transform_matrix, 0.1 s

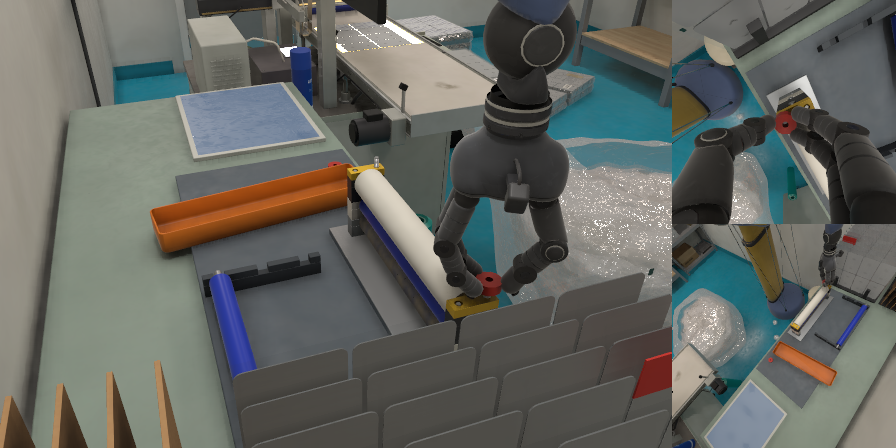R 615 -328 1033, 0 0 -100, 76 -65 0, 18, tips 0 -22 176, 15 19 177, -15 19 177. Base. Camera 1008 55 1442, -39 -74 -54, -88 47 -2
matrix: 0.651 0.759 0.001 0.615 0.759 -0.651 0.000 -0.328 0.001 0.001 -1.000 1.033; gripper: 0.018; thumb: 0.000 -0.022 0.176; index: 0.015 0.019 0.177; middle: -0.015 0.019 0.177
base: 0.000 0.000 0.000

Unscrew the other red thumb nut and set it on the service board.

matrix: 0.644 0.765 0.002 0.616 0.765 -0.644 -0.001 -0.328 0.000 0.002 -1.000 1.036; gripper: 0.004; thumb: 0.000 -0.011 0.172; index: 0.015 0.011 0.175; middle: -0.015 0.011 0.175
